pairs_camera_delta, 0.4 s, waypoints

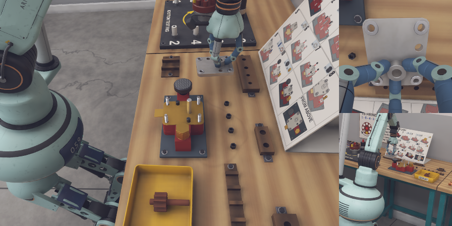R 148 -153 761, 3 69 72, 50 -63 59, 19, tips 0 -16 146, 17 9 146, -15 8 146. Base. Camera 1359, -7 -69 -72

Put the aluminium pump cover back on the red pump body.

position x=-42 y=+16 z=-76 rotation rx=-0.1 ry=+0.6 rz=+1.1 grip=-15 thumb thumb_x=+0 thumb_y=+23 thumb_z=-14 index index_x=-31 index_y=-18 index_z=-22 middle middle_x=+30 middle_y=-16 middle_z=-21 | base forward=+0 left=+0 turn_left=+0.0
